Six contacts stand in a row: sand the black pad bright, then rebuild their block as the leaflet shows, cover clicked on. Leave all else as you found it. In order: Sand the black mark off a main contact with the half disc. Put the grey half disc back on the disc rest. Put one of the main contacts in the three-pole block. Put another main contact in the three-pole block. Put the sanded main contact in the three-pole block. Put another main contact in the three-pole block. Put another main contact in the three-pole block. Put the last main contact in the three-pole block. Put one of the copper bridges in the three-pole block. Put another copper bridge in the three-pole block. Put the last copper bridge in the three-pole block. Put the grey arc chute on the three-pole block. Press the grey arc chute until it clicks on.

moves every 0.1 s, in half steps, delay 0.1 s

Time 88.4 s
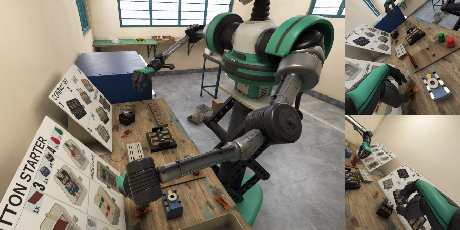C530 R459589465469584455452446431015t515532624i524562626m506561625r490540566l479540559e535533565 L483614328500600500542500409026t515474624i524433625m506433625r490460566l479461559e563561342

hold
L501512497497500508500
L503522497492500518500
L507528495491500521500
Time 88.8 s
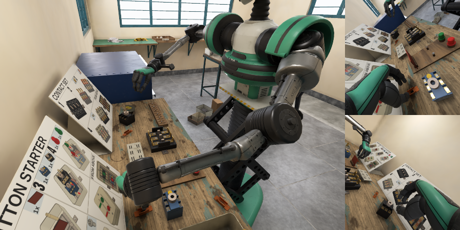C530 R459590465469584455452446431015t515532624i524562626m506561625r490540566l479540559e535533565 L483615328498600499542500409026t515474624i524433625m506433625r490460566l479461559e564561342

L507526495492498518500
L504528499494498511500
L500528500498500505500t500497500i500502500m500503500
L500520500t500494500i500504500m500505500
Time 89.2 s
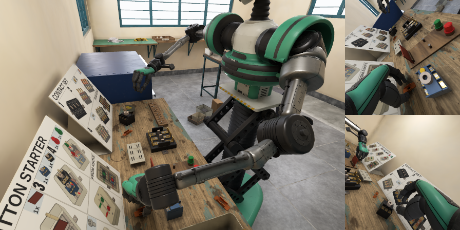C530 R459589465469584455452446431015t515532624i524562626m506561625r490540566l479540559e535533565 L483621327486599493543500410026t515474624i524433625m506433625r490460566l479461559e572568341

L500512500m500505500
L500506500t500495500i500504500m500505500
L500504500t500496500i500504500m500505500
Lt500496500i500504500m500505500
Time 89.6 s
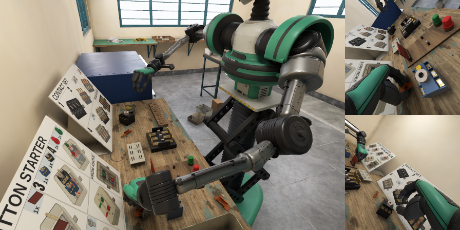C530 R459590465469584455452446431015t515532624i524562626m506561625r490540566l479540559e535533565 L483624327485599493543500410015t515468624i524437625m506438625r490460566l479461559e572568342

Lt500499500i500501500m500501500
Lt500494498i500502499m500503498r500500499
Lt501488496i499504498m500505497r500500497l500500498
L500496500t501484495i499506498m500507497l501500497
L500472504499500503500t501486495r500500497
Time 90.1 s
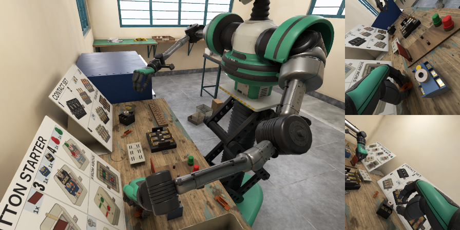C530 R459590465469584455452446431015t515532624i524562626m506561625r490540566l479540559e535533565 L483625327485599493543500410012t515467624i524439625m506440625r490460565l478461559e572568342

L496444512497500508500r500500497l501499498
L490422540493502520500i499507498m499508497l501500498
L485414575491502532500r500500497l500500498
L485418601489504537500
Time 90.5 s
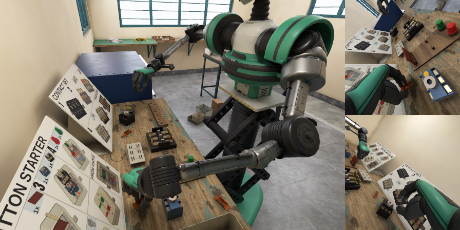C530 R459590465469584455452446431015t515532624i524562626m506561625r490540566l479540559e535533565 L482615331479597491542501409011t515466624i524439625m506440626r490460561l479460555e577569340

L488428615490506534500i499506498r500499497l500500498
L501446625496508527500
L515466630501510519500t501486496m500507497r500499498l500499498
L529488631504510505500
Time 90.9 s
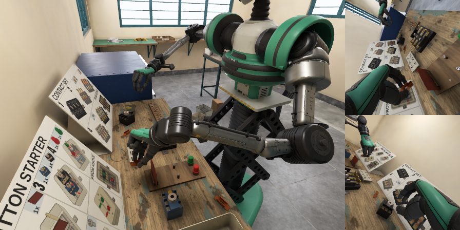C530 R459589465469584455452445431015t515532624i524562626m506561625r490540566l479540559e535533565 L479599354456589486538504408011t515466624i524439625m506440626r490460558l479460553e587575341

L537506630506510493500
L534518628506508483500r500499499l500499499
L530524628507506474500
L519526624504504468500
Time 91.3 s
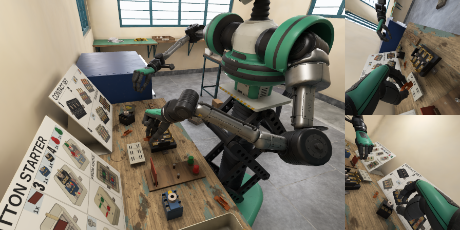C530 R459589465469584455452446431015t515532624i524562626m506561625r490540566l479540559e535533565 L486600382458590492533506406011t515466624i524439625m506440626r490459557l478459552e589579345

L512530611504502466500r499499499
L507532581501502471500
L504532548503502480500
L502522521
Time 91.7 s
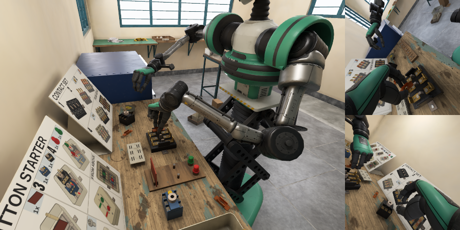C530 R459590465469584456452446431015t515532624i524562626m506561625r490540566l479540559e535533565 L490606405479598494531501405011t515466624i524439625m506440626r490458556l478458551e578582353

R502498499
hold
hold
hold
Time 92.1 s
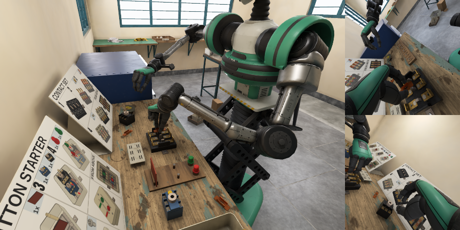C530 R459589465469584456452446431015t515532624i524562626m506561625r490540566l479540559e535533565 L490609407483598495531501405011t515466624i524439625m506440626r490458556l478458551e576583355

hold
hold
L504506500503506501500
L504514500505510502500
L504520500
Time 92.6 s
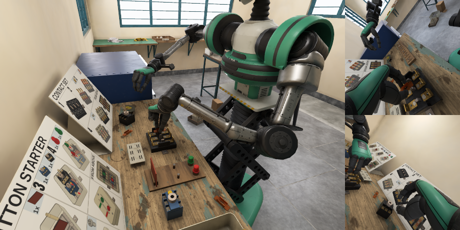C530 R459589465469584455452446431015t515532624i524562626m506561625r490540566l479540559e535533565 L490610408482598497528502404011t515466624i524439625m506440626r490458556l478458551e577583355

L502520499
hold
hold
hold
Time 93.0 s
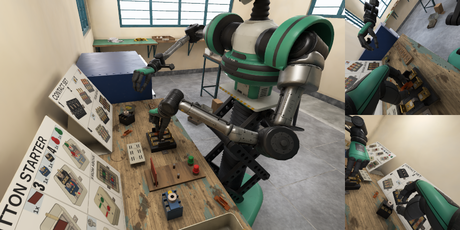C530 R459589465469584455452446431015t515532624i524562626m506561625r490540566l479540559e535533565 L491613408482598498527504404011t515466624i524439625m506440626r490458556l478458551e578584355

hold
L500500500
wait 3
L500504500500502500500
L500512500
L500516500499500498500
L500516500
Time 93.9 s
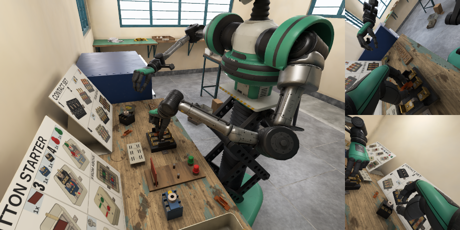C530 R459589465469584455452446431015t515532624i524562626m506561625r490540566l479540559e535533565 L491614408481598499526504404011t515466624i524439625m506440626r490458556l478458551e578584355

L500518500
L500514500500502500500
L500508500
hold
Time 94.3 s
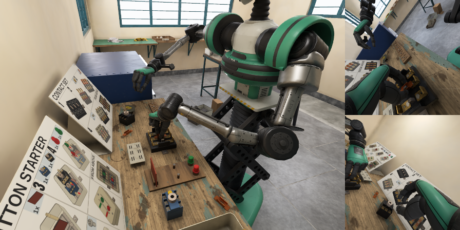C530 R459589465469584455452446431015t515532624i524562626m506561625r490540566l479540559e535533565 L491617408482598498526503403011t515466624i524439625m506440625r490458556l478458551e579585355

hold
Lt500490497i499504499m500505498r500499500
L500500500t500497499i500501499m500501499r500499500
Lt500501500i500499500m500499500r500501500
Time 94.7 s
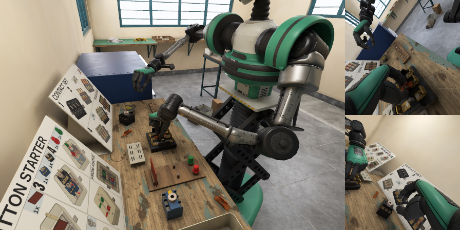C530 R459589465469584455452446431015t515532624i524562626m506561625r490540566l479540559e535533565 L491617408482598499526503403011t515466624i523439625m506440625r490457556l478458551e579585355

L500498500t500501500i500499500m500498500r500501500
Lt500502500i500498500m500497500
Lt500502500i500497500m500497500
Lm500497500
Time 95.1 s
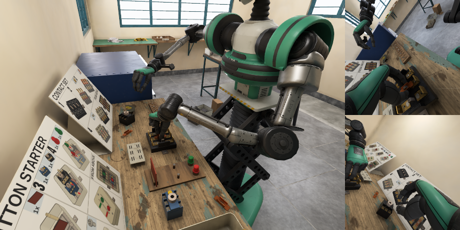C530 R459589465469584455452446431015t515532624i524562626m506561625r490540566l479540559e535533565 L491617408482598498526503403016t516469625i524437625m506439625r490458556l478458551e579584355

Li500499500
L498496501t500502500m500496501
L493478503501496502500t500504500i500498500m500493500r500500503l500501501
L480462508503488503500m500495500r500501504l501502505
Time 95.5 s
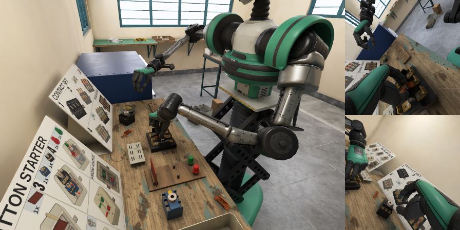C530 R459589465469584455452446431015t515532624i524562626m506561625r490540566l479540559e535533565 L490617408482598498526503403020t515471625i524436625m506435626r490458556l478458551e578584355

L444462520510472503500m500498500r500501507l500501504
L408474533514456503500m500501500r500501506l500501503
L385486542515442500500i500499501l500500502
L383494547512436493500r500500502e427490564
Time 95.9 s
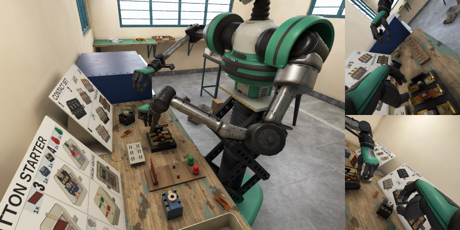C530 R460589465469584456452446431015t515532624i524562626m506561625r490540566l479540559e535533565 L476610413481598501548510413026t515474624i524434625m506432625r490460564l478460556e572584360

L389500547508440482500r500500502l501500502e411462551
L402508541503448475500e405444549
L429516528500462478500l500500502e428452546
L460524518498476486500l500500502
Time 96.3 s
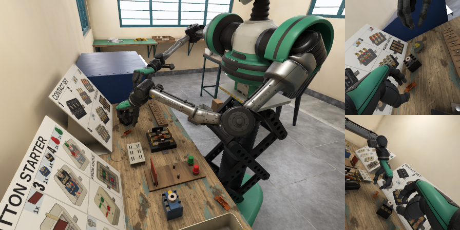C530 R459589465469584456452446431015t515532624i524562626m506561625r490540566l479540559e535533565 L455611421495600500579504439026t515474624i524433626m506432625r490460566l479460558e554577372

L482518509
L494506502499496498500
hold
hold
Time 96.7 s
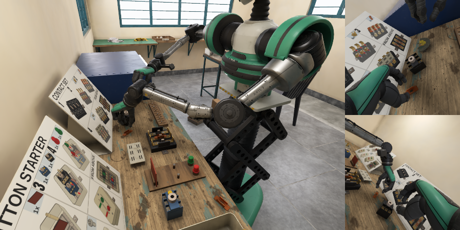C530 R459589465469584455452446431015t515532624i524562626m506561625r490540566l479540559e535533565 L452614423501600499584499445026t515474624i524433626m506432625r490460566l478460559e548574377

hold
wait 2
L502510499500502500500
L502522499
L499530498501504502500
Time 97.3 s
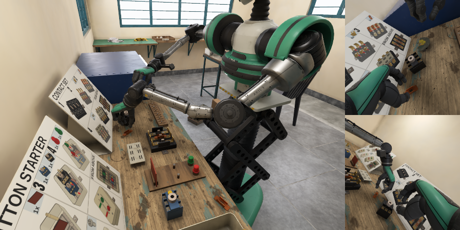C530 R459589465469584455452446431015t515532624i524562626m506561625r490540566l479540559e535533565 L452616423500600499583499445026t515474624i524433626m506432625r490460566l478460559e548574377

L499528498
L500528500
L501526502t500497500i500505500m500503500
L500520500t500495500i500507500m500505500
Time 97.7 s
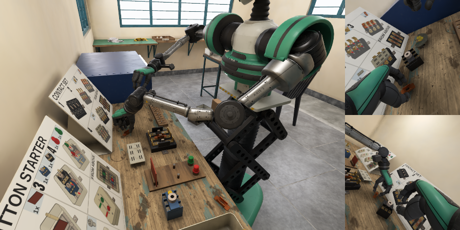C530 R459589465469584455452446431015t515532624i524562626m506561625r490540566l479540559e535533565 L452622423500600500582500443026t515474624i524433626m506432625r490460566l478460559e549575378

L502512499t500495500i500507499m500505500
L500506500t500495500i500507499m500505500
Lt500495500i500506500m500505500
Lt499500500i500501500m500505500
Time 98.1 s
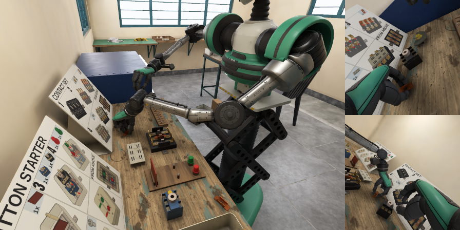C530 R459589465469584455452446431015t515532624i524562626m506561625r490540566l479540559e535533565 L452624423499600500582500443014t515469625i524441626m506439625r490460566l478460559e549576379

Li500499500m500505500
Lt500494499i499504499m500502499
Lt501487496i499507498m500503498r500500498l501500498
L502496499t502482494i498509497m500505496r500500497
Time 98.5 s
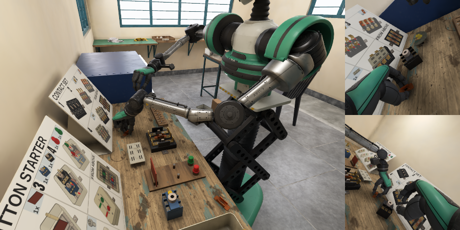C530 R459589465469584455452446431015t515532624i524562626m506561625r490540566l479540559e535533565 L452624423499600500582500443013t515469625i524442626m506441626r490460566l478460559e549576379

L504476499501502502500l501500497
L514452497502508506500t502484495m499507497r500500497
L549436493502524514500t502485496r500500497l501500498
L586434489503542523500i499509497l500500498
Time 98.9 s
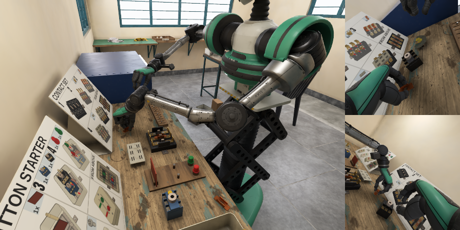C530 R459589465469584455452446431015t515532624i524562626m506561625r490540566l479540559e535533565 L454618422496600501580503440011t515467624i524442626m506441625r490460562l479460556e550576377

L609444482504558520500r500500497l500500498
L618458478502564510500
L614482474505560496500m500506497r500499497l500499498
L600504471508552488500
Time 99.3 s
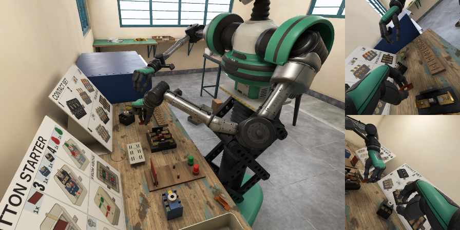C530 R460589465469584455452445431015t515532624i524562626m506561625r490540566l479540559e535533565 L476607419485599506549513414011t515468625i524442626m506441625r490460559l479460554e565581361

L566522476508534488500
L533530487506518489500r500499498l500499498
L513524495
L504508499501502497500
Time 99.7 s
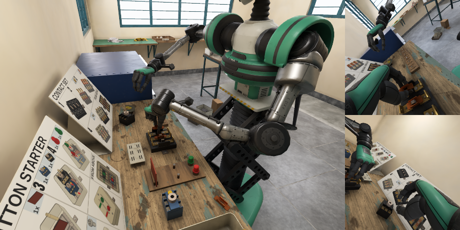C530 R459589465469584455452445431015t515532624i524562626m506561625r490540566l479540559e535533565 L488612415495599513531514406011t515468625i524442626m507441625r490459557l478459552e572581355

L500500500r499499499
hold
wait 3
L497504503501494497500
L495506504504488494500
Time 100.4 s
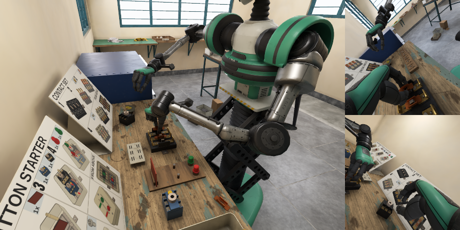C530 R459589465469584455452446431015t515532624i524562626m506561625r490540566l479540559e535533565 L489612415495599513531514406011t515468625i524442626m507441625r490458556l478458551e572581355

L497506503503490497500
hold
hold
hold
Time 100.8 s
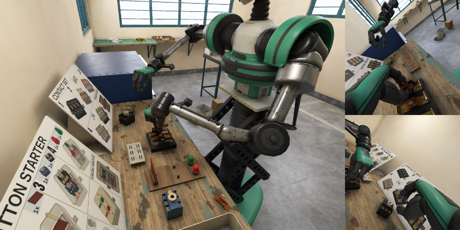C530 R459589465469584455452446431015t515532624i524562626m506561625r490540566l479540559e535533565 L488613416497599515536515408011t515468625i524442626m507441625r490458556l478458551e572582356

hold
hold
Lt503484495r500499500
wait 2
L502504499
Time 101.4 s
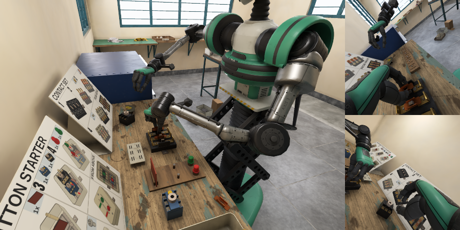C530 R459589465469584455452446431015t515532624i524562626m506561625r490540566l479540559e535533565 L488613416497599515536515408011t516468625i524442626m507441625r490457556l478458551e572582356

L502508499
L500512500
L500510500502498499500
L500506500
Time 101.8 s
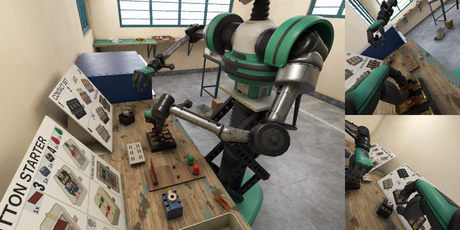C530 R459589465469584455452446431015t515532624i524562626m506561625r490540566l479540559e535533565 L488615416497599515536515408011t516468625i524442626m507441625r490457556l478458551e573582356

L500502500500500500500
hold
hold
Lt501492498i499505498m500503499
Lt499500500i500500501m500500501
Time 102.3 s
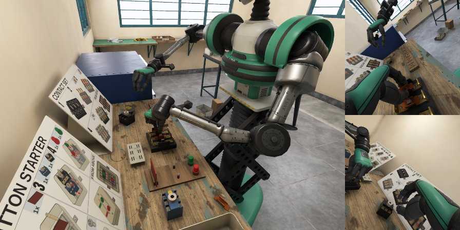C530 R459589465469584455452446431015t515532624i524562626m506561625r490540566l479540559e535533565 L488615416497599515537515408011t516468625i524442626m506441625r490457556l478458551e573583356

Lt500501500i500499500m500499500
Lt500501500i500498500m500498500
Lt501501500i500496500m500497500
Lt501502499i500495500m500496500
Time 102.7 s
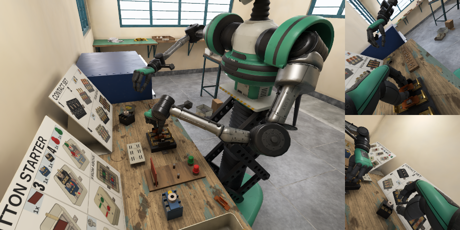C530 R459589465469584455452446431015t515532624i524562626m506561625r490540566l479540559e535533565 L488615416497599515537515408014t515471625i524442626m506441625r490457556l478458551e573583356

Lt501502499i500494500m500494500
Li501494500m500493500
Lt500501500i501493501m500493501
hold
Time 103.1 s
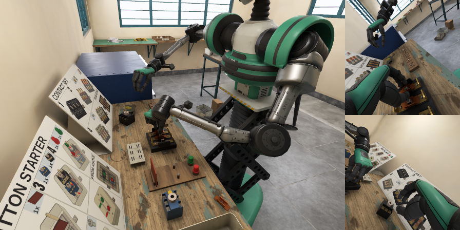C530 R459589465469584456452446431015t515532624i524562626m506561625r490540566l479540559e535533565 L488615415497599515537515408018t516472624i524440624m506438623r490457556l478458551e573583356

Li501494502m501495503
Li501494502
Li501493502
hold
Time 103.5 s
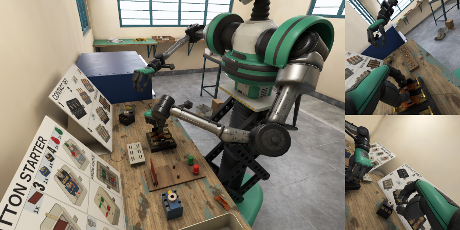C530 R460589465469584456452446431015t515532624i524562626m506561625r490540566l479540559e535533565 L488615415496599515537515408020t516472624i524438625m507436624r490457556l478458551e573583356

Lt499501501m500495502
L504494500498502505500t499503500i500487501m500491502r500501502l501502502
L512480491496506510500m500490502r500502506l501502505
L528470467487516522500t499503500i500488501m500492502r500501504l500501504
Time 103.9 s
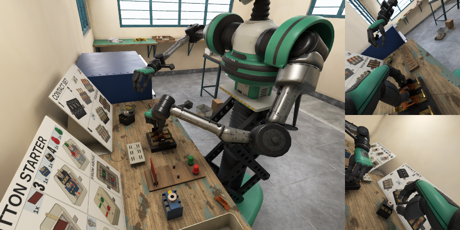C530 R459589465469584456452446431015t515532624i524562626m506561625r490540566l479540559e535533565 L488615415495599515536515408022t516472625i524436625m507434625r490457556l478459551e574583356

L553472433478528537500t499501500i500499500m500502500r500501503l500501503
L571480409471538542500t500499500i500506499m500505499r500500502l500500502
L578484398468542539500i500507499
L577486396466542533500m500503499r500500502l501500502
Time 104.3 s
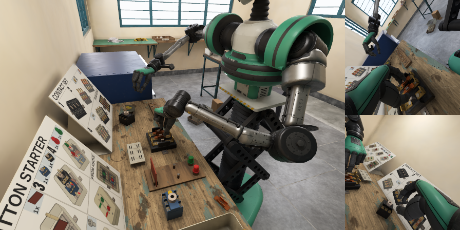C530 R459589466469584455452445432015t515532624i524562626m506561625r490540566l479540559e535533565 L497609403474597504516508402031t515475625i524428626m507430626r490459561l478461556e586579345

L575488397464542528500r500500502
L574488395465544516500r500500502l500500502
L572488394468544502500r500500502l500500502
L571492392472544483500
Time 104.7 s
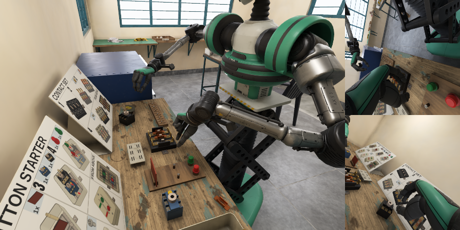C530 R459589465469584455452445432015t515532624i524562626m506561625r490540566l479540559e535533565 L513606380454588492486484402027t515474624i524432625m507432625r490459564l479461558e605565331

L568498391476544467500r500501501
L564504390480544454500r500501501
L563512393483544447500
L559520401488542442500
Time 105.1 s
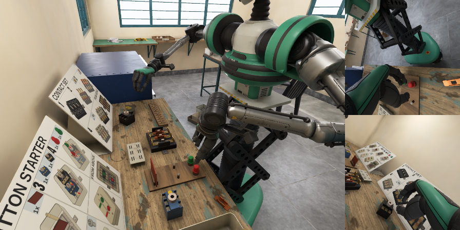C530 R459589465469584455452445431015t515532624i524562626m506561625r490540566l479540559e535533565 L528606358468594489452474416026t515474624i524432625m507432625r490460566l478461560e608554326

L553526412493538445500e449504501
L540532432496528452500e452496500
L523534456499518466500e460498501
L511528480500510478500e471502503
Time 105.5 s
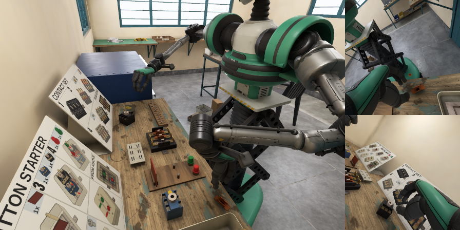C530 R459589465469584456452446431015t515532624i524562626m506561625r490540566l479540559e535533565 L540612340501599488425493434026t515474624i524432625m507432625r490460566l478461560e599554326

hold
L501502497
hold
hold
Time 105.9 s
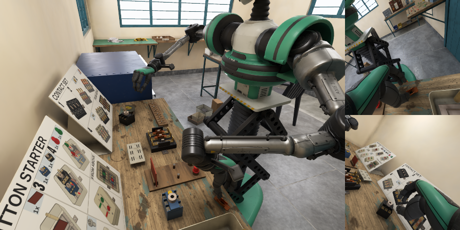C530 R459589465469584455452446431015t515532624i524562626m506561625r490540566l479540559e535533565 L542615337510599488422500438026t515474624i524432625m507432625r490460566l478461560e596554326

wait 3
L499508498
L498518494e494500500
L497524493500502500500e491498499
R500500500 L497522493e491498499
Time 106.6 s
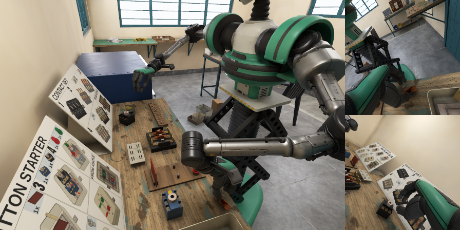C530 R459589465469584455452445431015t515532624i524562626m506561625r490540566l479540559e535533565 L542618336510599488422500438026t515474624i524432625m507432625r490460566l478461560e595555326

L499524496
L499524498t500497500i500503500m500503500
L502520499t500495500i500505500m500505500
L502512499t500495500m500505500
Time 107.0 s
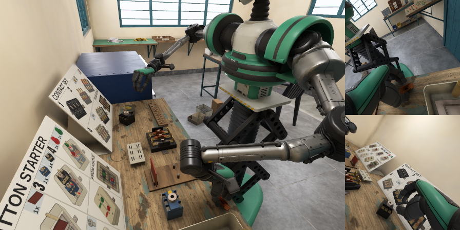C530 R459589465469584455452446431015t515532624i524562626m506561625r490540566l479540559e535533565 L541623335510599488421500438024t515472624i524433625m507434625r490460566l478461560e594555327

L500506500t500495500i500505500m500505500
L500504500t500496500i500505500m500505500
Lt500496500i500505500m500505500
Lt500499500i499501500m500501500
